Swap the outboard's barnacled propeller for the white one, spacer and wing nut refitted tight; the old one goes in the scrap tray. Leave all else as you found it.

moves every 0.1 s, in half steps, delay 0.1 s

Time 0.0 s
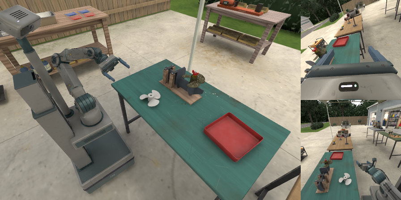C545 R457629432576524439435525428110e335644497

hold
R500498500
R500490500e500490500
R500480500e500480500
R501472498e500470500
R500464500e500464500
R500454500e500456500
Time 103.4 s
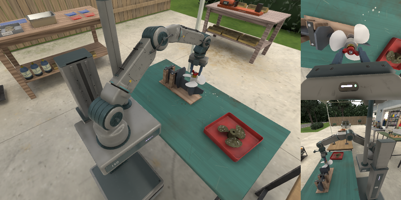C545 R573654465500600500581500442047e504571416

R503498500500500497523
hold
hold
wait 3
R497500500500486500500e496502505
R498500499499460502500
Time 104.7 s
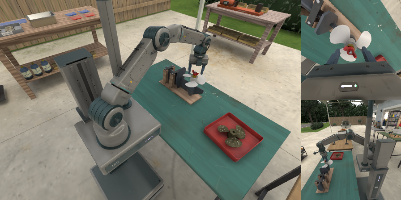C545 R574654465500600500600500508070e507570413

R500498500500392500500
R498498499499392502500
R501498498499390502500
R500500500499392502500
R501500498500392500500
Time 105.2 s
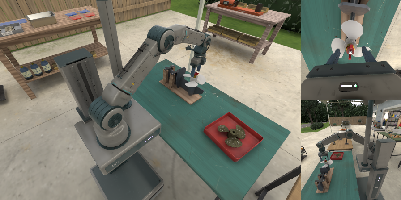C545 R574654465500600500550500587070e511570408

R500500497500392500500
R498498499500392500500
R498500499497392500500
R500500500497392500500
R500500500500400500500
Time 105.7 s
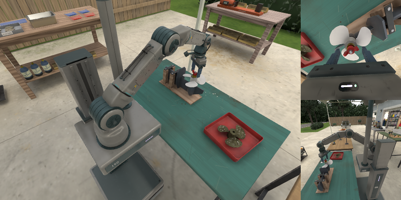C545 R573654465500600499458501591070e515570404

R500500500500416500500
R500500500500444500500
R499500502500472500500
hold
hold
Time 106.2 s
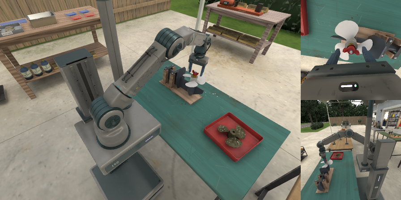C545 R574654465500600500418500557070e517570402

hold
R500500500500502500470
hold
hold
hold
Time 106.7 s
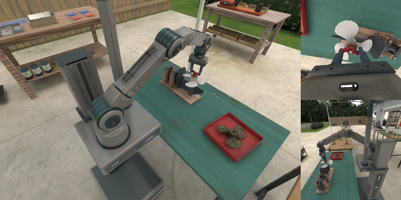C545 R573654465500600500418500558048e517570402

R500500497500510500500
R500500497500530500500
R500500497500552500490
R497500497500570500500
R497500497500574500500
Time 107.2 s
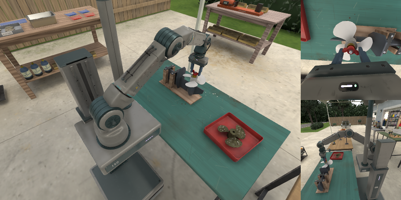C545 R574654465500600500435500576047e516570403

R496500499500566500500
R494500498500544500500
R496500499500522500500
hold
hold
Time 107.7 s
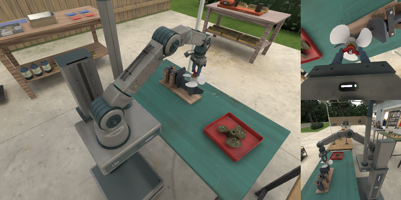C545 R574654465500600499470501596047e514569405

R496498499500520500500
R496500499502542501500
R496500499502564501500
R497500500502576501500
R497498500503572500500
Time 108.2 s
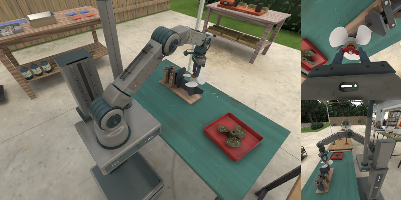C545 R574654465500600499502501600047e513569407

R499498502503558500500
R499498502501534498500
R499498502501514498500
hold
hold
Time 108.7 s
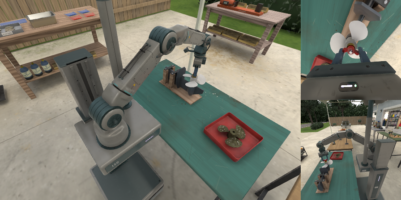C545 R574654465500600499536501593047e512569408

R499498502503520500500
R499498502503542500500
R500498503501564498500
R502498501501574498500
R502498501503574500500
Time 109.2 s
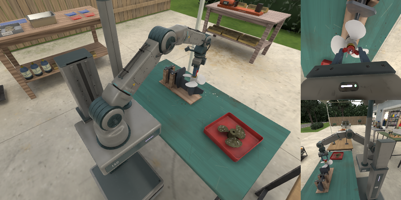C545 R573654464500600499561501579049e510570410

R502498501503566500490
R503500503501542498500
hold
hold
hold
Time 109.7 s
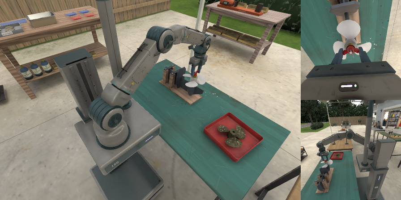C545 R573654464500600499583501555049e509570411

hold
hold
R503500503501508498522
hold
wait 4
R501500498
